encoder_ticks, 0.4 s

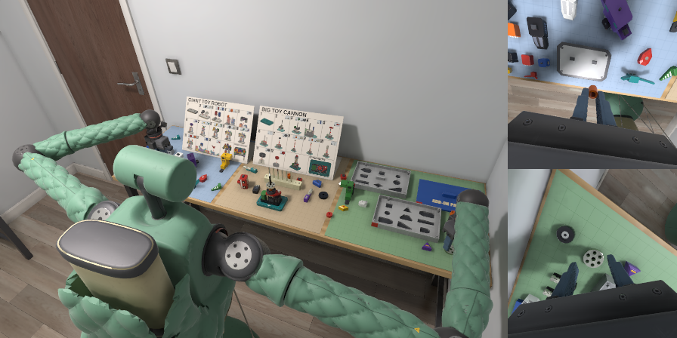R joints 122 103 -116 97 84 -95 -45, 497 -856 38, 0 0 -100, -64 76 0, 54. L joints 124 77 -114 128 101 -92 42, 562 399 160, 0 1 -100, -15 -99 -1, 15. Torso joints 461. Camera -435 -554 1058, 71 34 -62, 36 -93 -10
3434,3224,724,3154,3001,963,1536,54,3455,2919,748,3509,3194,999,2524,15,461

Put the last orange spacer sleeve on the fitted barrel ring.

3434,3225,725,3155,3001,962,1537,54,3449,2801,766,3535,3238,1052,2651,11,461
